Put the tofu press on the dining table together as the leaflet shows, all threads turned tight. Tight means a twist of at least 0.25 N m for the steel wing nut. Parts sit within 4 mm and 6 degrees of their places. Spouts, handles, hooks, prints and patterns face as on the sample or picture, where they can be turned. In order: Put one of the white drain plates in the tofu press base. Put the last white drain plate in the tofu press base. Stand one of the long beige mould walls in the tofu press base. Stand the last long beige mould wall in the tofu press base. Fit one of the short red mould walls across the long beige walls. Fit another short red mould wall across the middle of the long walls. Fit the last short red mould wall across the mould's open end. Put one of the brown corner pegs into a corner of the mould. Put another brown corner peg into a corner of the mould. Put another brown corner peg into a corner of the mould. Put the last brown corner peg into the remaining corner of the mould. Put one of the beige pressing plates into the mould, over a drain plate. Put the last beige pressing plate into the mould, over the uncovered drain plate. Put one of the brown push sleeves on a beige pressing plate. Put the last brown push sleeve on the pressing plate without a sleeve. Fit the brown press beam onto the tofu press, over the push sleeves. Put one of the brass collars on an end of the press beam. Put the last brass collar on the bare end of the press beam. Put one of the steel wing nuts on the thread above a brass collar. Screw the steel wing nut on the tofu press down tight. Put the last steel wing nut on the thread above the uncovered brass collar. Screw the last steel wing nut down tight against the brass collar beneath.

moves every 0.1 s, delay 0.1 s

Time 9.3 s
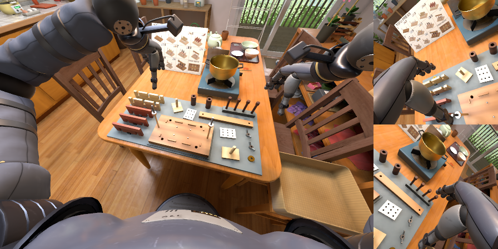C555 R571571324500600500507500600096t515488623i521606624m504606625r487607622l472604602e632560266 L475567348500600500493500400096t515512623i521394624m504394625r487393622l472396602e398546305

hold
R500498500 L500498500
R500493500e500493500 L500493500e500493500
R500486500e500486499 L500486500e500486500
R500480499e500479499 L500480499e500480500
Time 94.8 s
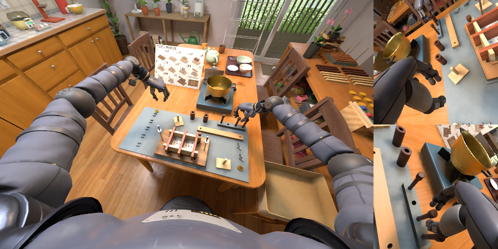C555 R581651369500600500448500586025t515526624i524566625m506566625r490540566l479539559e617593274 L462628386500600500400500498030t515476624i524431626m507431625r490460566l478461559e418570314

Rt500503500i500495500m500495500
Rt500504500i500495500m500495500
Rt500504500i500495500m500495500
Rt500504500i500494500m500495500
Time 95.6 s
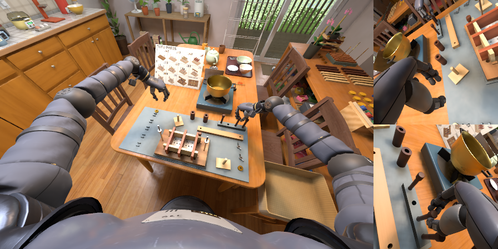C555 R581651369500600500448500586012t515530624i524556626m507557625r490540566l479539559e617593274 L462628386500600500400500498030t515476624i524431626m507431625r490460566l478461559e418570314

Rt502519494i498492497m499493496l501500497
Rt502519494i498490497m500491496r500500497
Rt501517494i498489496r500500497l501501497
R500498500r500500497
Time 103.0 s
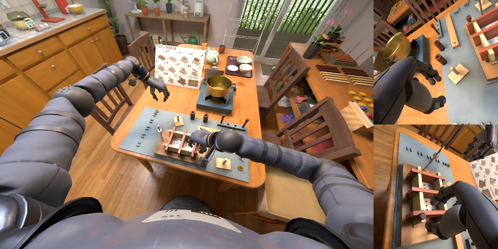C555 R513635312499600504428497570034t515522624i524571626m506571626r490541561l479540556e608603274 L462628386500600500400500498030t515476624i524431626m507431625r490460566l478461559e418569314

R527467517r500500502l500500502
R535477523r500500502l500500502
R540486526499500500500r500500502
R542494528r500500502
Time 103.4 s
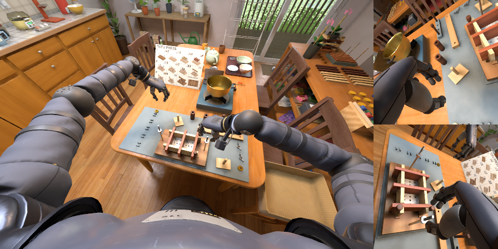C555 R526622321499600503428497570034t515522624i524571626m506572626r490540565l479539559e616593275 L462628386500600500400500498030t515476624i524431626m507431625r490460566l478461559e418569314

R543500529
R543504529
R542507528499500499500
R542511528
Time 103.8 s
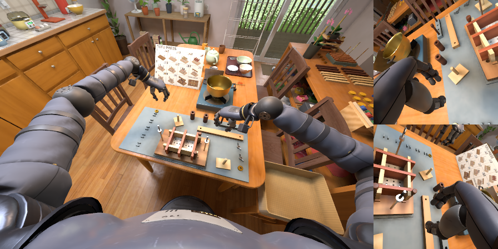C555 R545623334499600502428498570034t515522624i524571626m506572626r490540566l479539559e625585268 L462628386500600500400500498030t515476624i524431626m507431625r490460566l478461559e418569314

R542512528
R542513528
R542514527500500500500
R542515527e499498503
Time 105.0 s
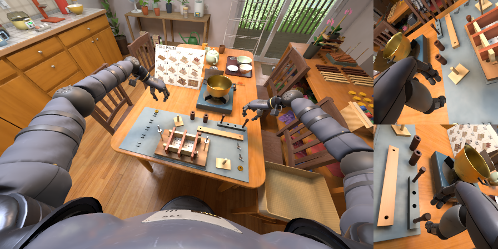C555 R592644366499600500428499569034t515522624i524571626m506572626r490540566l479539559e620587273 L462629386500600500400500498030t515476624i524431626m507431625r490460566l478461559e418569314

hold
hold
R499510500500501499500t500504500i500495500m500495500
R499518500
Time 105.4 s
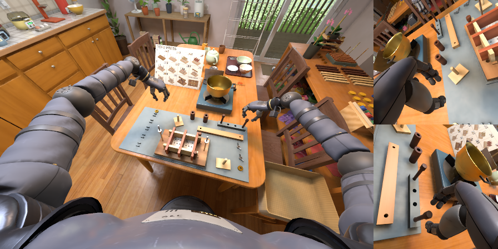C555 R592647366500600501428499570034t515522624i524571626m506572626r490540566l479539559e620588273 L462629386500600500400500498030t515476624i524431626m507431625r490460566l478461559e418569314

R499514500t500504500i500494500m500494500
Rt500504500i500494500m500494500
Ri500494500m500494500
Rt500503501i500494500m500494500
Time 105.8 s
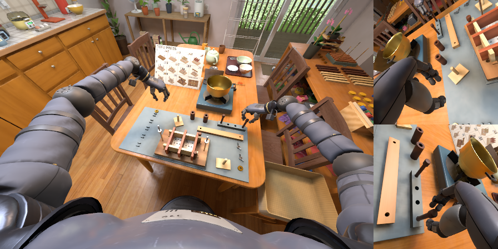C555 R592651366500600500429500570021t515527624i524564626m506564626r490540566l479539559e618590273 L462629386500600500400500498030t515476624i524431626m507431625r490460566l478461559e418569314

Rt500504501i500494500m500494500
Rt500504500i500494500m500494500
Rt500507500i500494500m500494500
Rt500503499i500498499m500499499
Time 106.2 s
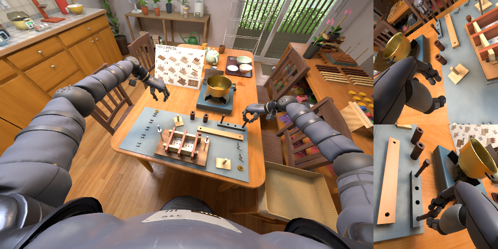C555 R592651366500600500429500570012t515530625i524557626m506557626r490540566l479539559e618590273 L462629386500600500400500498030t515476624i524431626m507431625r490460566l478461559e418569314

Rt501511497i499496498m500497498r500500499l500500499
Rt501518494i498493497m499494496r500500497l500500497
Rt502521492i498490496m499491495l501500497
Rt502519493m499490495r500500497
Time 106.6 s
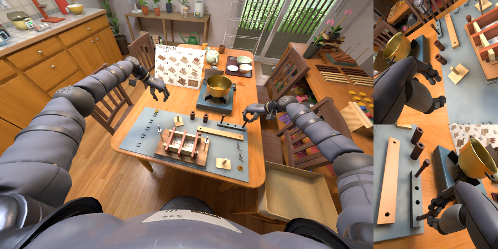C555 R592651366500600500429500570009t515533624i524557626m506557625r490540564l478539558e618590273 L462629386500600500400500498030t515476624i524431626m507431625r490460566l478461559e418569314

Rt502519494i497489496r500500497l501501498
Rl501501498
R500498500r500500497l500500498
R500487500r500500497l500500498
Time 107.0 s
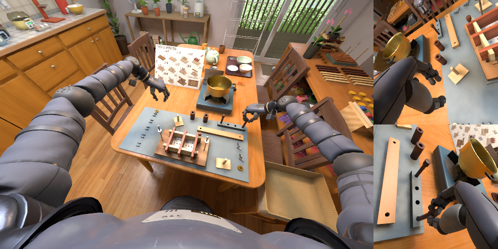C555 R592651366500600500429500570008t515533624i524558626m505556625r490540561l479540555e618590273 L462629386500600500400500498030t515476624i524431626m507431625r490460566l478461559e418569314

R499476500
R496474499i498488495r500501497l500501498
R491476499e506489501
R477479497499498500500e504490502
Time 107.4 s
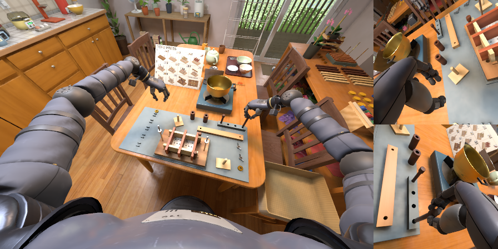C555 R591642366500600501429500570008t515533624i524557626m505556625r491541558l479541553e620587273 L462629386500600500400500498030t515476624i524431626m507431625r490460566l478461559e418569314

R462481496499497500500m500492497r499501499l500501499
R453483495500497500500 L499500500
R449485494500497500500
R448488493500496500500r500501499
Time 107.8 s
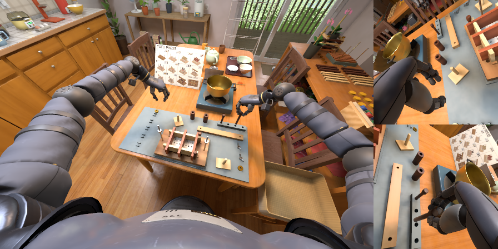C555 R574634364501600500426500567008t515533624i524557625m505556625r490542557l478542551e620584275 L462628386500600500400500498030t515476624i524431626m507431625r490460566l478461559e418569314

R448489494500496501500
R448490494500497501500
R448491493500497500500
R448491493500496500500e482500519
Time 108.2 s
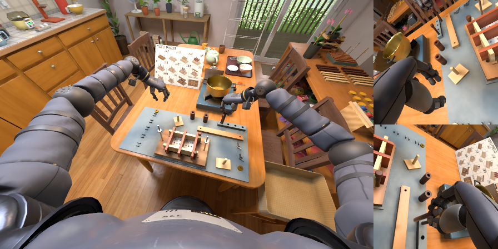C555 R551629361500600500423500563008t515533624i524557625m505556625r490543556l478542551e615586280 L461628386500600500400500498030t515476624i524431626m507431625r490460566l478461559e417569314

R447491494500496500500e479499521
R447492494500497500500
R448492494500497501500
R448493494500496501500
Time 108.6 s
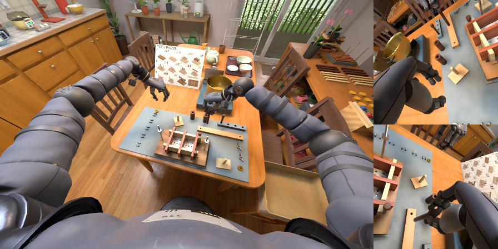C555 R527625358500600500419500559008t515533624i524557625m505556625r490543556l478542551e606586289 L462628386500600500400500498030t515476624i524431626m507431625r490460566l478461559e418569314

R448494493500496500500
R447494493500497500500
R447494494500497500500
R447496493500497500500
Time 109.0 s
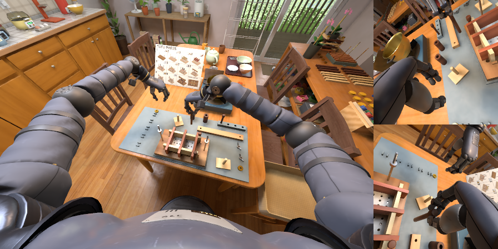C555 R504623355500600500416500554008t515533624i524557625m505556625r490543556l478542551e592587298 L462628386500600500400500498030t515476624i524431626m507431625r490460566l478461559e417569314

R448498493500497500500e463497514
R454502494501497500500e465498511
R462505496501497501500e470501507
R476510497
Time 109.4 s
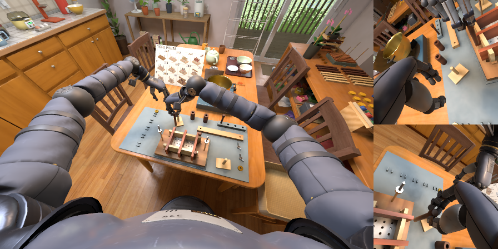C555 R483623352501600500414501550008t515533624i524557625m505556625r490543556l478542551e575587304 L462629386500600500400500498030t515476624i524431626m507431625r490460566l478461559e418569314

R489512498500499500500t501518493i497488495
R497508499
R500503500
hold
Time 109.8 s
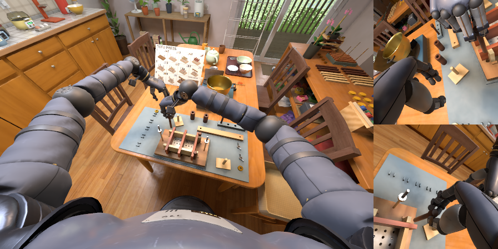C555 R478627351501600500413501549008t515533624i524557625m505556625r490543556l478542551e569588304 L462629386500600500400500498030t515476624i524431626m507431625r490460566l478461559e418569314

hold
R501505498502500501500
R502511497504500502500
R502517497503500502500
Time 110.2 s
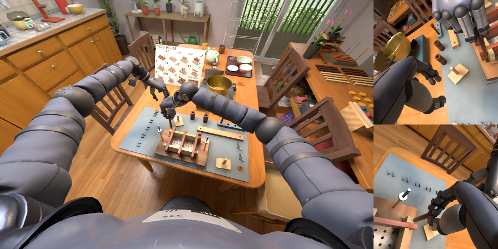C555 R478629351500600502413499549008t515533624i524557625m505556625r490543556l478542551e570589304 L462629386500600500400500498030t515476624i524431626m507431625r490460566l478461559e418569314

R502521498
R501522498
R501522497
R501519498
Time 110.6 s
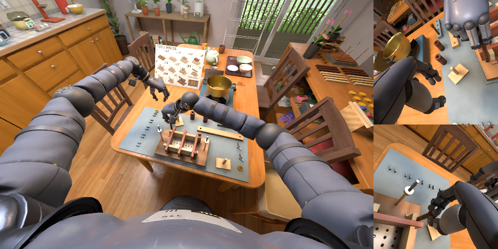C555 R478638350498600504413497549008t515533624i524557625m505556625r490543556l478542551e571594301 L462629386500600500400500498030t515476624i524431626m507431625r490460566l478461559e418569314

R501515499
R500507500
R500502500
hold
